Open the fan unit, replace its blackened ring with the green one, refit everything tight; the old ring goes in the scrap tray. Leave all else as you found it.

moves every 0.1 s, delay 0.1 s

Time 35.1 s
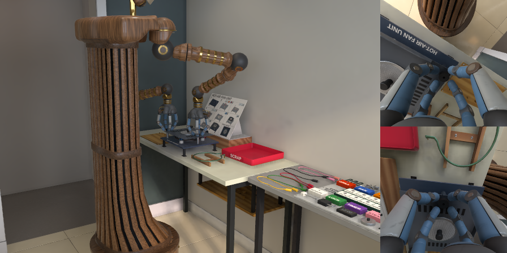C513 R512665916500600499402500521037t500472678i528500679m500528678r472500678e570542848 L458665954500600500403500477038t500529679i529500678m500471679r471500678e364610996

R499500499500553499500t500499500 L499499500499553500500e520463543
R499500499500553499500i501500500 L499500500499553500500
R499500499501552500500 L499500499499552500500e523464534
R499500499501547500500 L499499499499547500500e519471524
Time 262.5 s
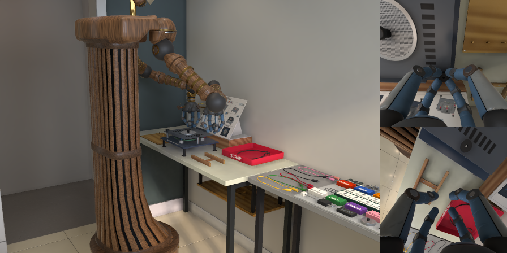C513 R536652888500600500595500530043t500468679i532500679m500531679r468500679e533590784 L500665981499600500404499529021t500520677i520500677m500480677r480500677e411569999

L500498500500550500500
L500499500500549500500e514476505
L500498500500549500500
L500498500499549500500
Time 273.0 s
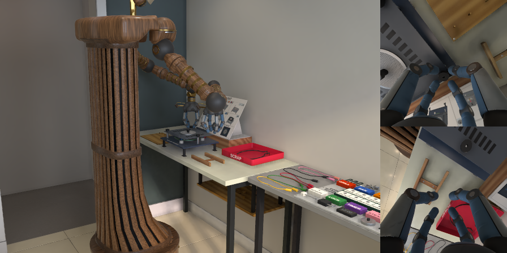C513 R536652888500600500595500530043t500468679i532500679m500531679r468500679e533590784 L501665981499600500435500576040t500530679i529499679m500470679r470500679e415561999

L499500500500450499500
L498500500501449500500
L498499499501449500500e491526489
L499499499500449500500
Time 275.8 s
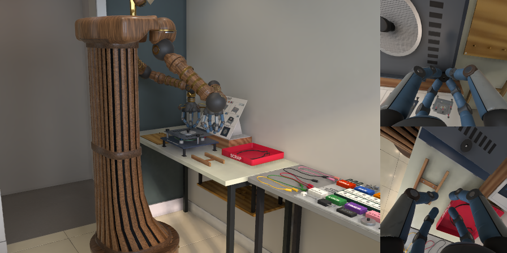C513 R536652888500600500595500530043t500468679i532500679m500531679r468500679e533590784 L500666981500600500402500518020t500520677i519499677m499480677r479501678e411569999

L500498501500550500500e514474507
L500498501500549500500
L500498500500548500500e515476504
L500498500499548499500
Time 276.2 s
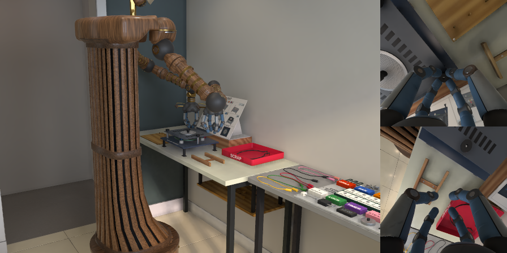C513 R536652888500600500595500530043t500468679i532500679m500531679r468500679e533590784 L500666981499600500442499582020t500520677i519500677m499480677r480501678e417558999

L500498500499549499500
L500498500500549500500e515478501
L500498500500548500500
L500498500500548500500e514479500
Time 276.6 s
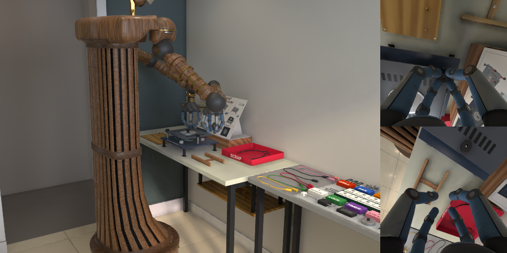C513 R536652888500600500595500530043t500468679i532500679m500531679r468500679e533590784 L500666981500600500505500600020t500520677i519500677m499480677r480501678e423548999

L500498500500548499500
L500498500500549499500i476504485
L500498500500549500500e515482497
L500498500500548500500
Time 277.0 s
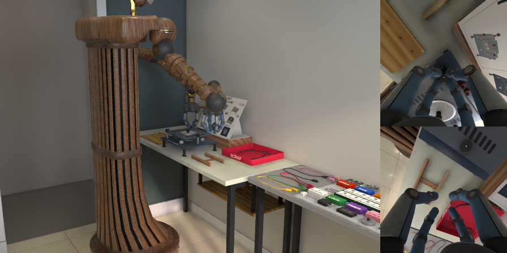C513 R536652888500600500595500530043t500468679i532500679m500531679r468500679e533590784 L500666981500600500578500562020t500520677i519500677m499480677r480501678e428540999

L500498499500548500500
L500498499500549500500e513485496
L500498499499546500500t500483490r526495484
L500498499499528500500i476507485m506524485r526493484
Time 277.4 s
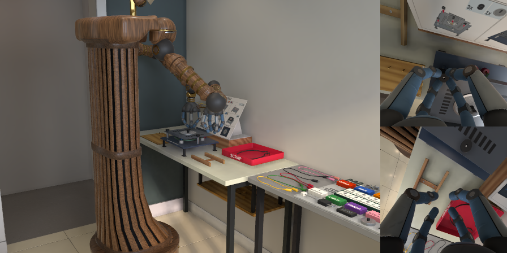C513 R536652888500600500595500530043t500468679i532500679m500531679r468500679e533590784 L500666981500600501600500492020t500520677i519498677m497480677r480502678e433532999

L499498499500509499500
Li477511486m509525485r526491484
hold
L499498499500501500500t499488493i482504490m507519489r520493488
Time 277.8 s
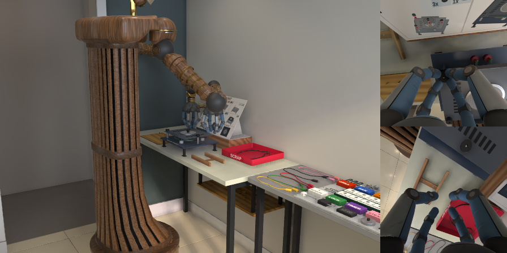C513 R536652888500600500595500530043t500468679i532500679m500531679r468500679e533590784 L500666981500600500595500468020t500519677i519497677m496480677r480503677e434531999

Lt500496498i494503497m502507497r507497497
L499498499500502500500t500501500i500499500m499500500r499500500
Lt500501500i501500500m500499500r499500500
Lt500502499i501501499m500499499r498500499
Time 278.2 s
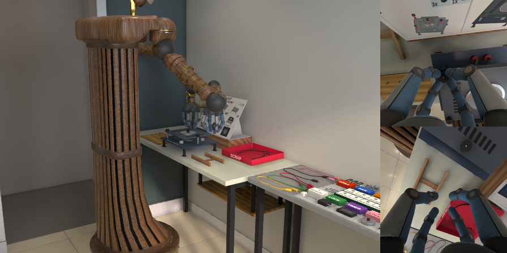C513 R536652888500600500595500530043t500468679i532500679m500531679r468500679e533590784 L500666981500600500595500467022t500520677i520496678m496479678r479503678e434530999

L499499500t500502499i502501499m500498499r498500499
Lt500506500i506502499m501494499r494499500
Lt500508501i510503500m503491500r492498501
Lt500507502i509503502m504492502
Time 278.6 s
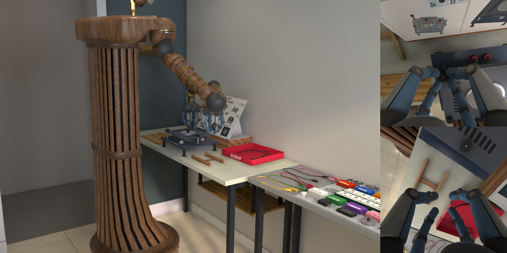C513 R536652888500600500595500530043t500468679i532500679m500531679r468500679e533590784 L501665981500600500594500466028t500524677i523496677m496476677r476503677e435530999

Lt500505502m503495502r495498501
hold
Li501501500
Li500501500
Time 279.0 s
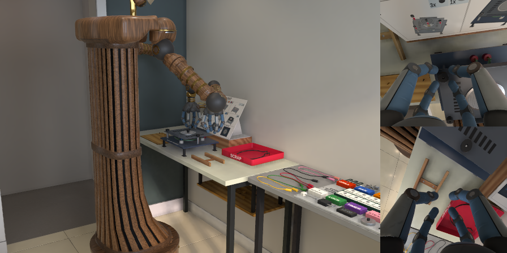C513 R536652888500600500595500530043t500468679i532500679m500531679r468500679e533590784 L501665981500600500594500467043t500531679i532499679m499469679r469501678e435530999

hold
L498500500
hold
L498499500
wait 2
L498489500e501492500
L498477501e498482502
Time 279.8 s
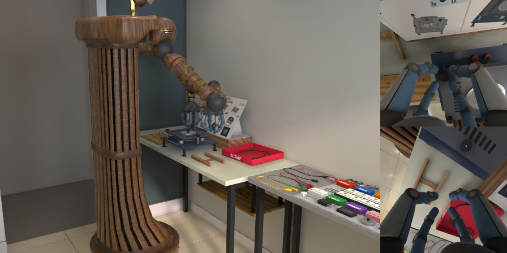C513 R536652888500600500595500530043t500468679i532500679m500531679r468500679e533590784 L500665981500600500594500467044t500531679i532500679m499468679r469501678e434530999

L495467502e493476504
L488462503e486472506
L475470508e478474508
L462481513
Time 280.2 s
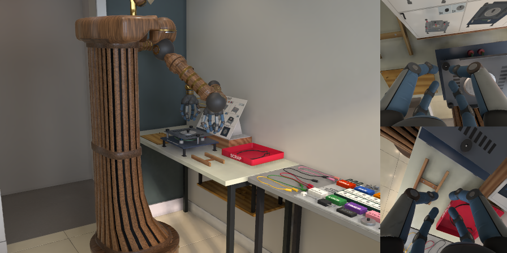C513 R536652887499600500595501530043t500468679i532500679m500531679r468500679e533590784 L497650983501600501594500466044t500532679i532500679m499469679r469501678e430519999

L456491517
L455497517
L460500515
L469500511e478493504
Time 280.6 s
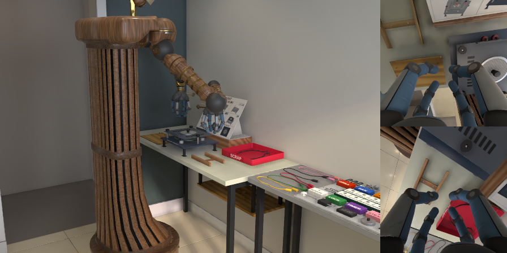C513 R536652888500600500595500530043t500468679i532500679m500531679r468500679e533591784 L478647991501600500594499466044t500532679i532500679m499468679r469501678e414512999

L483500505
hold
hold
hold
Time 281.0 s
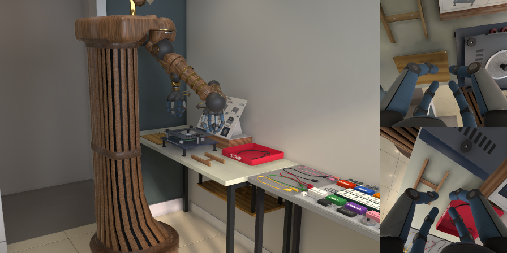C513 R536652888500600500595500530043t500468679i532500679m500531679r468500679e533590784 L472647993500600500594500467044t500532679i532500679m499468679r469501678e407510999

hold
hold
hold
hold
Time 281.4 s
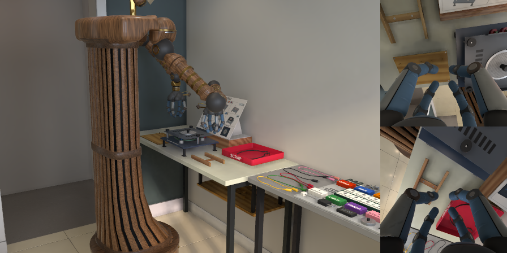C513 R536652888500600500595500530043t500468679i532500679m500531679r468500679e533590784 L472647993500600500594500467044t500532679i532500679m499468679r469501678e407510999

hold
hold
hold
hold
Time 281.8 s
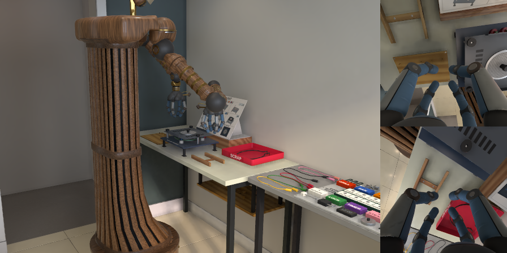C513 R536652888500600500595500530043t500468679i532500679m500531679r468500679e533590784 L472647993500600500594500467044t500532679i532500679m499468679r469501678e407510999

done
